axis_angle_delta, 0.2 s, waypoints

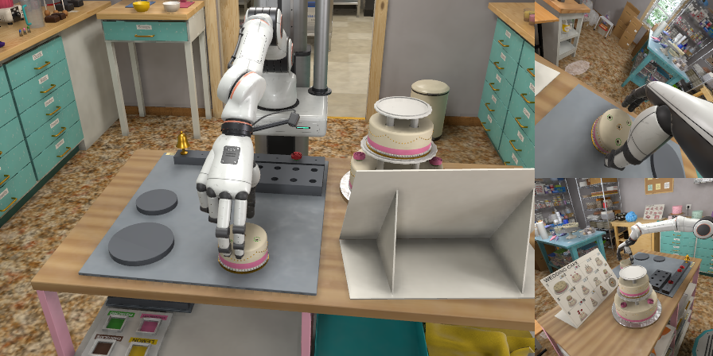R 920 17 82, -1 0 -100, 100 -9 -1, 116, tips 21 -2 177, 33 136 178, 9 135 178, -14 57 93, -31 55 84. Base. Camera 1763 181 694, -86 -11 -50, -12 99 -2

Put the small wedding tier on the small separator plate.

position: 0.1 0.0 -0.4; rotation: 0.65 -0.65 0.40 0.3; gripper: 11.6; thumb: 0.0 0.0 0.0; index: 0.0 0.0 0.0; middle: 0.0 0.0 0.0; ring: 0.0 0.0 0.0; little: 0.0 0.0 -0.1
base: 0.0 0.0 0.0
